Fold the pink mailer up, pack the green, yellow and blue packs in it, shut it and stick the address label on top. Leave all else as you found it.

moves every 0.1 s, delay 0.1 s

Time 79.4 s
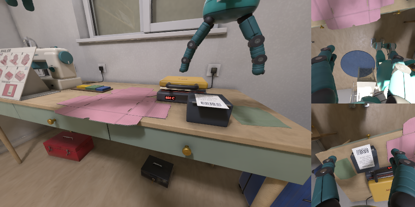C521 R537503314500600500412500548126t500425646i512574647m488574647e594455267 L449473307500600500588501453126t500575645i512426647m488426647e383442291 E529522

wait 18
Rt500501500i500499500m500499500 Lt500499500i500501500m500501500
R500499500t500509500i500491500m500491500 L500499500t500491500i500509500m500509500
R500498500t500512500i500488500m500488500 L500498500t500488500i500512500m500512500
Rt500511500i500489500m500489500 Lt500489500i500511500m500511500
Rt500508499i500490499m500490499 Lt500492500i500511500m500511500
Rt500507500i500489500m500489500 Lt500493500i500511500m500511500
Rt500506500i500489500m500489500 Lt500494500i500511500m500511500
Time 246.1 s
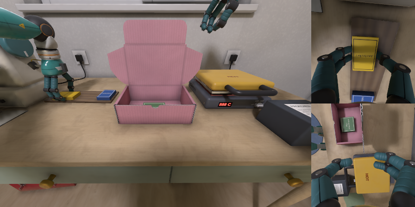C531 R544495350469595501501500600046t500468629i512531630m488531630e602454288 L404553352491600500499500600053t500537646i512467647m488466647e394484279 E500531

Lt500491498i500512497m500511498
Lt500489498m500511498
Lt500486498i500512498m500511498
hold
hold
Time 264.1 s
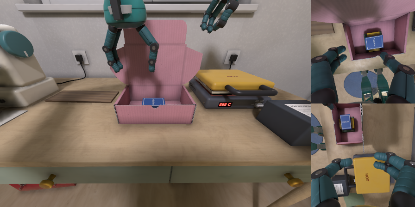C531 R544495350469595501501500600046t500468629i512531630m488531631e603454288 L483515323506599516596499471082t500551645i512451647m488451647e406469290 E500531

L453472494505521499500
L453473494505521499500
L465480496503515499500
L485491498501507499500
hold
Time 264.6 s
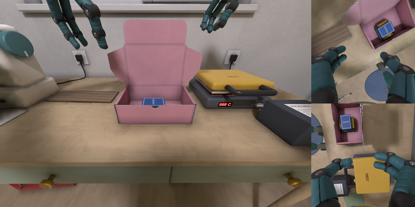C531 R544495350469595501501500600046t500468629i512531630m488531631e603454289 L462502321514597521582501442082t500550645i512451647m488451647e388463276 E500531

hold
hold
hold
Ri500501501m500501501
Rt500494506i500506506m500506506
Rt500483514i500520514m500520514
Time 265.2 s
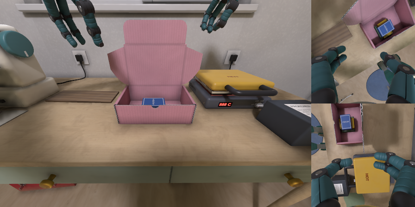C531 R544495350469595501501500600046t500468630i512531631m488531631e603454288 L462502321514597521581500442082t500550645i512451647m488451647e388463276 E500531

Rt500469516i500529515m500529515
Rt500467510i500532510m500532510
Rt500478504i500520504
Rt500488500
Rt500493499i500506499m500506499
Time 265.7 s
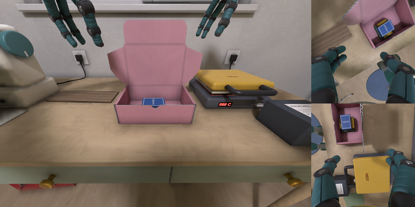C531 R544495350469595501501500600122t500430647i512569647m488569647e602454288 L462502321514597521581500442082t500550645i512451647m488451647e388463276 E500531

hold
Lm500499500
Lt500504501i500495501m500495501
Ri500501500m500501500 Lt500512502i500487501m500487501
Lt500520501i500484501m500484501
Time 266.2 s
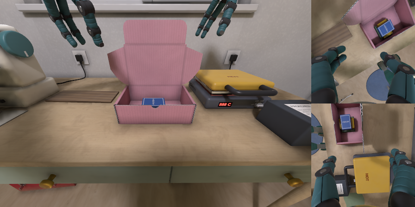C531 R544495350469595501501500600126t500425645i512573646m488573646e602454288 L462502321514597521581500442087t500553646i512448647m488449647e388463276 E500531

Lt500520499i500484500m500484500
Lt500511499i500486499m500486499
Lt500507499
Lt500503499i500496499
Lt500501499
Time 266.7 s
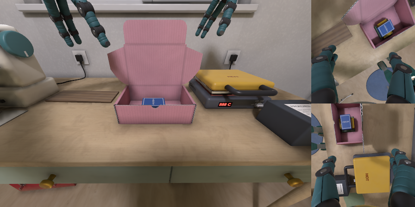C531 R544495350469595501501500600126t500425645i512574646m488574646e602454288 L462502321514597521581500442126t500575646i512426647m488427647e388463276 E500531

R500501500t500505500i500494500m500494500 Lt500495500i500505500m500505500
R498506500t500512500i500487500m500488500 L500499500t500488500i500511500m500512500
R496510499t500512500i500488500m500488500 L500498500t500488500i500511500
Rt500510500i500489500m500489500 L500497501t500490499i500510499m500510499
Rt500507500i500489500m500489500 Lt500493499i500510499m500510499
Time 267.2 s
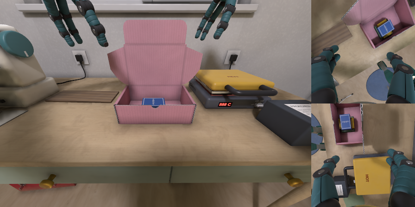C531 R543498349469595500501500600108t500436646i512562647m488562647e603455289 L462501321514597521581500442109t500563646i512438647m488438647e388463276 E500531

R500500500t500506500i500488500m500488500 L500499500t500494500i500511500m500511500
Rt500505500i500489500m500489500 Lt500495500i500512500m500512500
Rt500506500i500488500m500489500 Lt500494500i500512498m500512498
Rt500507500i500488500m500488500 Lt500493500i500512494m500512494
Rt500508500i500488500m500488500 Lt500492500i500512488m500513488
